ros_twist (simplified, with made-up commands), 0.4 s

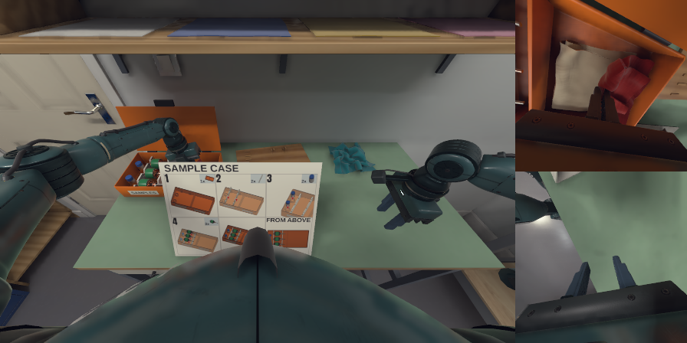R 327 -347 152, -1 1 -100, 99 -10 -1, 42. L 582 253 56, -1 -20 -98, 11 -97 20, 3. Base. Head 0 48. Camera 108 0 576, 67 0 -74, 0 -100 0

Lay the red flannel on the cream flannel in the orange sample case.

right_twist: {linear: {x: 0.000, y: 0.000, z: 0.000}, angular: {x: 0.00, y: 0.00, z: 0.00}}
right_gripper: {position: 0.042}
left_twist: {linear: {x: 0.000, y: 0.040, z: -0.026}, angular: {x: 0.05, y: -0.01, z: -0.06}}
left_gripper: {position: 0.001}
cmd_vel: {linear: {x: 0.000, y: 0.000}, angular: {z: 0.000}}
head: {pan: 0.00, tilt: 0.00}
